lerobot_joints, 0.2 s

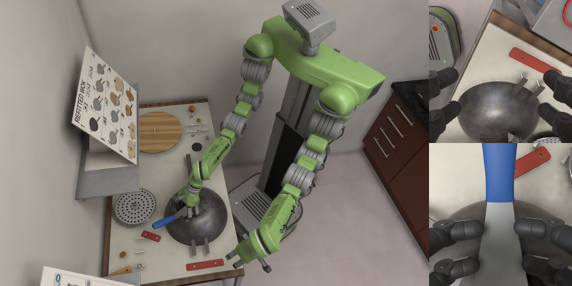R joints -24 5 64 33 17 -89 136, 653 14 123, 48 4 -87, 8 -100 0, 23, tips 18 -20 129, 18 19 131, -18 26 129, -18 -27 129. L joints 20 24 72 14 130 153 -80, 580 320 232, -1 -24 -97, 100 -3 0, 78, tips 18 47 147, 18 -47 147, -18 -47 147, -18 46 147. Torso joints 740. Base. Camera 912 538 1327, -40 -48 -78, -79 61 2
{"right_j1.pos": -24.0, "right_j2.pos": 5.2, "right_j3.pos": 64.1, "right_j4.pos": 33.3, "right_j5.pos": 16.8, "right_j6.pos": -89.2, "right_j7.pos": 135.7, "right_grip.pos": 18, "right_thumb_x.pos": 18.4, "right_thumb_y.pos": -20.3, "right_thumb_z.pos": 129.2, "right_index_x.pos": 18.4, "right_index_y.pos": 18.9, "right_index_z.pos": 130.7, "right_middle_x.pos": -18.4, "right_middle_y.pos": 26.2, "right_middle_z.pos": 129.1, "right_ring_x.pos": -18.4, "right_ring_y.pos": -26.9, "right_ring_z.pos": 129.5, "left_j1.pos": 20.1, "left_j2.pos": 24.3, "left_j3.pos": 72.1, "left_j4.pos": 13.6, "left_j5.pos": 130.5, "left_j6.pos": 152.5, "left_j7.pos": -80.0, "left_grip.pos": 62, "left_thumb_x.pos": 18.4, "left_thumb_y.pos": 47.2, "left_thumb_z.pos": 147.0, "left_index_x.pos": 18.4, "left_index_y.pos": -47.1, "left_index_z.pos": 146.8, "left_middle_x.pos": -18.4, "left_middle_y.pos": -47.1, "left_middle_z.pos": 146.8, "left_ring_x.pos": -18.4, "left_ring_y.pos": 46.3, "left_ring_z.pos": 147.1, "t1.pos": 739.9, "forward.pos": 0.0, "left.pos": 0.0, "turn_left.pos": 0.0}

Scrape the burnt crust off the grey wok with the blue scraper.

{"right_j1.pos": -23.5, "right_j2.pos": 8.9, "right_j3.pos": 61.2, "right_j4.pos": 31.5, "right_j5.pos": 15.8, "right_j6.pos": -86.9, "right_j7.pos": 134.6, "right_grip.pos": 16, "right_thumb_x.pos": 18.4, "right_thumb_y.pos": -20.1, "right_thumb_z.pos": 129.9, "right_index_x.pos": 18.4, "right_index_y.pos": 16.3, "right_index_z.pos": 128.4, "right_middle_x.pos": -18.4, "right_middle_y.pos": 22.4, "right_middle_z.pos": 129.4, "right_ring_x.pos": -18.4, "right_ring_y.pos": -21.9, "right_ring_z.pos": 128.8, "left_j1.pos": 20.1, "left_j2.pos": 24.3, "left_j3.pos": 72.2, "left_j4.pos": 13.5, "left_j5.pos": 130.4, "left_j6.pos": 152.6, "left_j7.pos": -80.1, "left_grip.pos": 62, "left_thumb_x.pos": 18.4, "left_thumb_y.pos": 47.5, "left_thumb_z.pos": 147.0, "left_index_x.pos": 18.4, "left_index_y.pos": -47.4, "left_index_z.pos": 146.8, "left_middle_x.pos": -18.4, "left_middle_y.pos": -47.4, "left_middle_z.pos": 146.8, "left_ring_x.pos": -18.4, "left_ring_y.pos": 46.6, "left_ring_z.pos": 147.0, "t1.pos": 739.8, "forward.pos": 0.0, "left.pos": 0.0, "turn_left.pos": 0.0}
